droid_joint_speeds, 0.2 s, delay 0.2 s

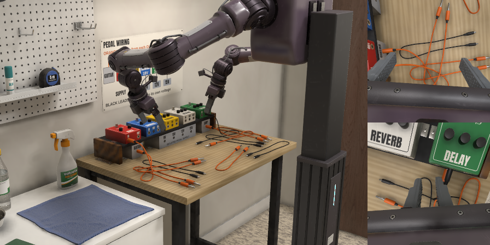R joints 28 37 -40 83 -59 -43 75, 541 -204 125, 30 11 -95, 34 -94 0, 23. L joints 40 56 -51 83 -79 4 3, 444 265 184, -10 -46 -88, -98 21 0, 110. Torso joints 914. Base. Camera -833 1639 741, 61 -74 -28, -77 -64 1

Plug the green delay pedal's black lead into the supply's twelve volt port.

[0.26, -0.21, -0.45, -0.38, -0.08, 0.49, -1.39, 0.79, 0.00, 0.00, 0.00, 0.01, 0.00, 0.00, 0.00, 0.00, 0.000, 0.000, 0.000, 0.00]
